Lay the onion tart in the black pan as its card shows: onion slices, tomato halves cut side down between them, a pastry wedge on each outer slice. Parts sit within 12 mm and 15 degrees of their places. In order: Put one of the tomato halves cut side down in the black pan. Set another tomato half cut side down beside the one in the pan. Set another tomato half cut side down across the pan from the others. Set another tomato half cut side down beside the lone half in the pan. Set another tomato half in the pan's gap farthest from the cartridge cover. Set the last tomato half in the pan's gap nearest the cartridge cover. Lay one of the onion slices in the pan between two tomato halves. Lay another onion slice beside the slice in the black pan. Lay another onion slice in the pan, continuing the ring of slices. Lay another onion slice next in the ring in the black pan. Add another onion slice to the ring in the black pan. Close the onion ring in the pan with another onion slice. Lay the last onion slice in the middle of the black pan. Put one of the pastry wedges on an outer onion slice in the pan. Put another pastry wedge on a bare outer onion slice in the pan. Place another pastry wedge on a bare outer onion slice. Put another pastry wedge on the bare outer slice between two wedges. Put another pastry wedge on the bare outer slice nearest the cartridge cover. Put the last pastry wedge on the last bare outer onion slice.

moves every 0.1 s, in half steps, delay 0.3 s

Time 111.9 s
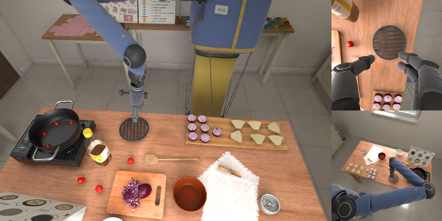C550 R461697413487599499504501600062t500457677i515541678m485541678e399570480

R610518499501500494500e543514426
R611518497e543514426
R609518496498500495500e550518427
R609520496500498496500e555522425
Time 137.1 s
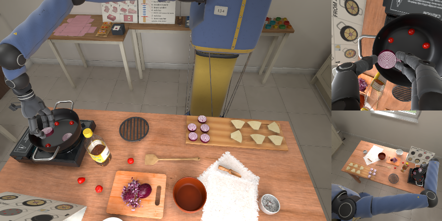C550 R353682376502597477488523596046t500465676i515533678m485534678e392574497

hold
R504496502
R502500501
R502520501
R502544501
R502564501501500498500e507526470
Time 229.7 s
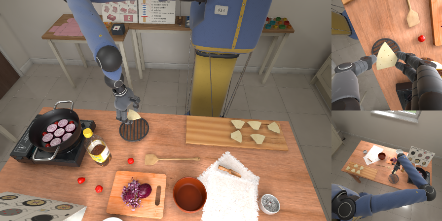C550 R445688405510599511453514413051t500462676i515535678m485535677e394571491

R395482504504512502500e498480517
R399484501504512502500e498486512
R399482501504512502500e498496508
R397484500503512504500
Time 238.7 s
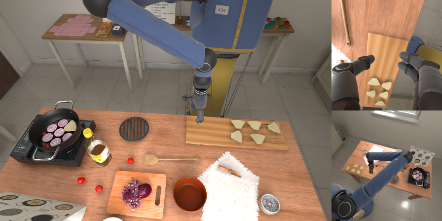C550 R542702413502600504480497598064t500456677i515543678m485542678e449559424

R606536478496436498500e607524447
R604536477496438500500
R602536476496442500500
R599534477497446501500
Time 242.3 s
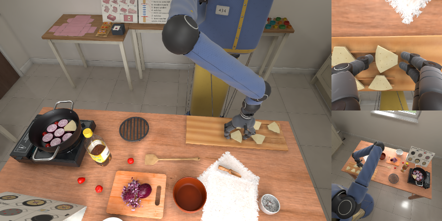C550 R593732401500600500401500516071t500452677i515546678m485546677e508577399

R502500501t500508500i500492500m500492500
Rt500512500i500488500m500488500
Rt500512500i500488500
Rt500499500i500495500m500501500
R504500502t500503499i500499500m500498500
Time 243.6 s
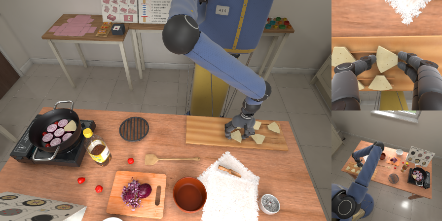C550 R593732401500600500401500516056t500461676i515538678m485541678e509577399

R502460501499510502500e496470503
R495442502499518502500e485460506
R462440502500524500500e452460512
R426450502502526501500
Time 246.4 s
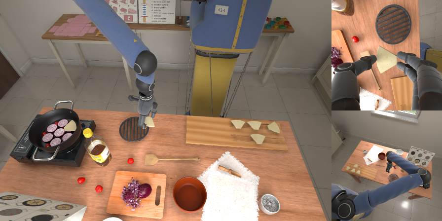C550 R464692399493600505542498591053t500462676i515536678m485539678e407557468

R397480500496548507500e478506545
R399482501498546508500
R396482502496546507500
R399484501496546507500
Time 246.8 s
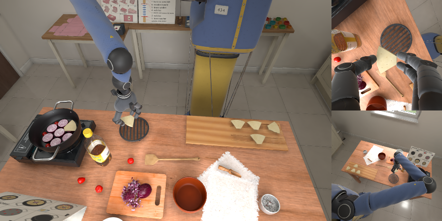C550 R441688398491599506572502570053t500462676i515536678m485539678e401559480

R396484502496544507500e487508527
R396484502496544507500e491506520
R399484501496542507500e492508518
R399486501496542507500e493512512
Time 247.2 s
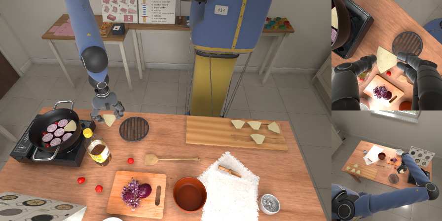C550 R417685398490599507591507541053t500462676i515536678m485539678e396561489

R397488500496542507500e495510509
R396490502496540507500e497508505
R396490502496536507500e499510497
R396488502496536507500e501510489
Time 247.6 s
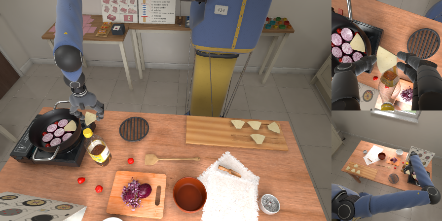C550 R394683398489599508599511509053t500462676i515536678m485539678e395562494

R399492501496534507500e503510486
R399492501495534509500e505510478
R399492501496532507500
R402494500496530507500
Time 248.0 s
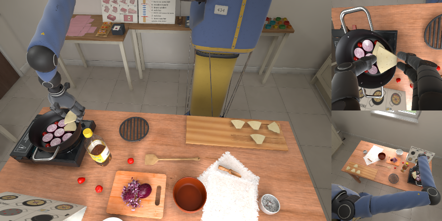C550 R371682397488599509597514481053t500462676i515536678m485539678e394563494

R413498500496526507500
R428498502496526507500
R452496501496524507500
R472494501496520507500
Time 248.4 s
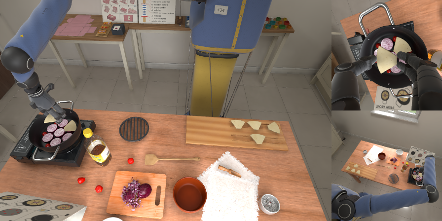C550 R349682397487599509590516459053t500462676i515536678m485539678e396566489

R490496501
hold
hold
hold
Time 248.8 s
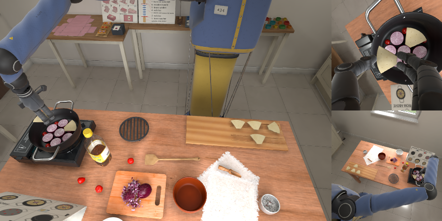C550 R341682397485598509582518446053t500462676i515536678m485539678e396568487

hold
hold
R504494502500502500500
R505494503
R506494501
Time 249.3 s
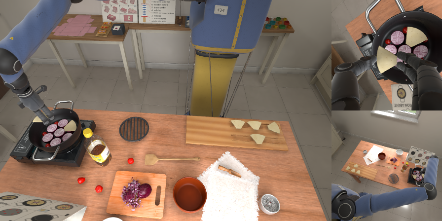C550 R341682397485598509583518447053t500462676i515536678m485539678e396568487

hold
hold
hold
R504516505502498501500
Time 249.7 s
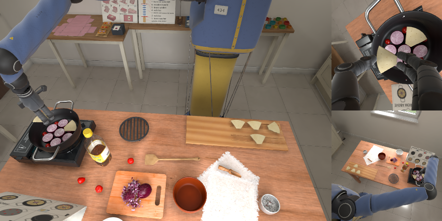C550 R341681397485598509582518446053t500462676i515536678m485539678e396567486

R505536507502496501500e506520476
R506546506e506522476
R504544505501498503500
R504544505
R504542505500498500500
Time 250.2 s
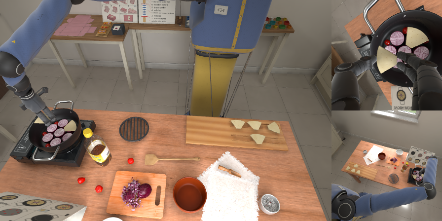C550 R341687397484598510583519448053t500462676i515536678m485539678e397569485

R503532504
R503520504
R504510502
R504504502
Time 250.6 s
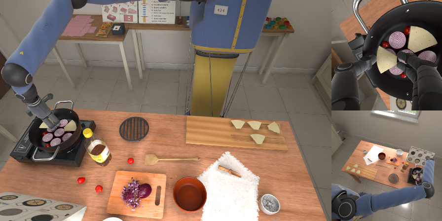C550 R341698397484598511584520449053t500462676i515536678m485539678e397574483

hold
hold
hold
Rt500502500i500499500m500499500
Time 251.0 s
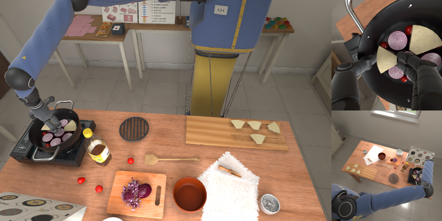C550 R341700397484598511584519449053t500462676i515536678m485539678e397575483

Rt500501500i500499500m500499500
Rt500498500i500502500m500502500
Rt500497500i500503500m500503500
Rt500496500i500505500m500504500
Rt500496500i500505500
Rm500501500
hold
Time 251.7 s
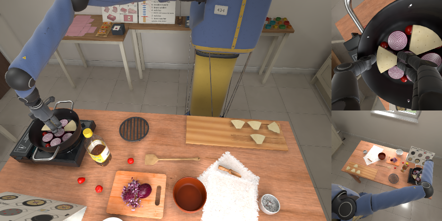C550 R341700397484598511584519449058t500459676i515538678m485541678e397575483

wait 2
R504492502
R504484502
R504468502
R504448502
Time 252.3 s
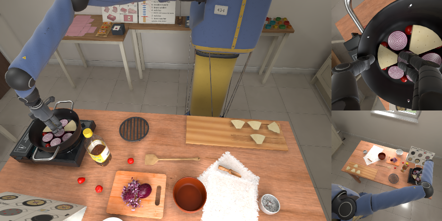C550 R341700397484598511584519449064t500456676i515542678m485543678e397575483

R525438505500496500500
R564440508501488498500e495470522
R595450507504482497500e495472525
R609462505505478496500e498478517
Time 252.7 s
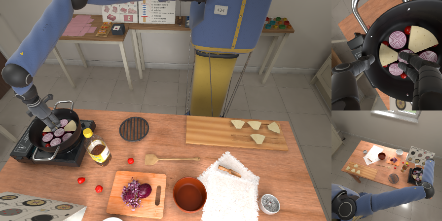C550 R342693397483598510584519449064t500456676i515542678m485543678e396571486

R612476507506476494500
R613482505506474494500
R614484508506472494500
R616484509506470494500e502490501
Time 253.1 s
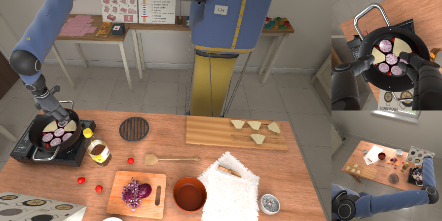C550 R361684399483598509591519462064t500456676i515542678m485543678e394565494

R614486508506470494500e505488491
R615488506506468494500e506492485
R618494506506466494500e506494485
R615500506505464491500e507494483
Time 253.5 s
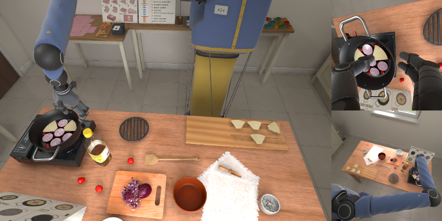C550 R385681400484598509597517483064t500456676i515542678m485543678e394562496

R615502506505464491500
R617504507506462494500
R617508507506462494500e513496464
R615508506505462491500e517492461
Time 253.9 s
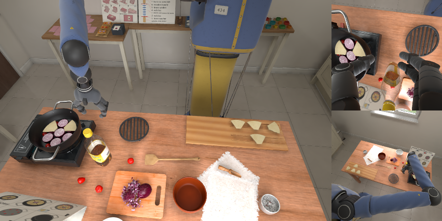C550 R410680402486599508599514509064t500456676i515542678m485543678e395560493

R615510506505460491500
R615512506506458494500
R614512508506458494500
R617512507504456493500e524498449
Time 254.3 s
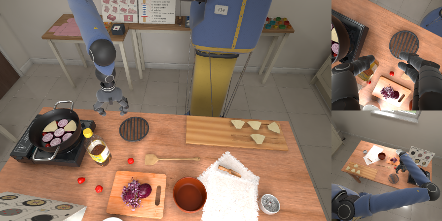C550 R434682403487599508592509537064t500456676i515542678m485543678e399558485

R615512506504456493500e528494445
R614514508504456493500e532496442
R614514508504456493500e536502440
R615514506504456493500e540502435
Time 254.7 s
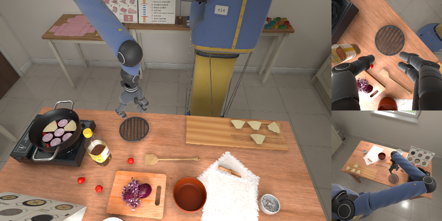C550 R458685405488599507576505565064t500456676i515542678m485543678e405556472

R615516506504454493500e544504433
R615516506504454493500e549506431
R612514507504456493500e550508434
R612514509503456495500e556510432
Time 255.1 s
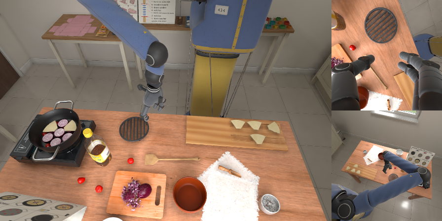C550 R483688407489599506551500586064t500456676i515542678m485543678e415556457

R612516507503454495500e558510432
R612516507503454495500e565514431
R614516508501454494500e568514435
R614516508501454494500e571514437
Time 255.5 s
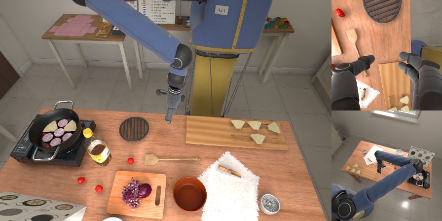C550 R507692408491599505518496598064t500456676i515542678m485543678e430556440

R612518507503456495500e576516437
R611516506503456495500e578518441
R614518508500456496500e582520442
R612518509500456496500e586520447
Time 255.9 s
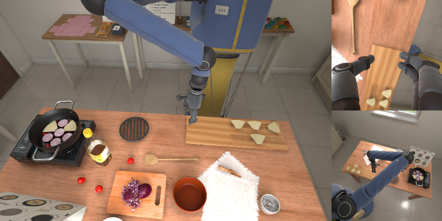C550 R531696410493600504483494598064t500456676i515542678m485543678e448558425

R612518509500458496500e589518451
R612518509500458496500e589520455
R612518507500458496500e591522459
R611518506500460496500e593522464
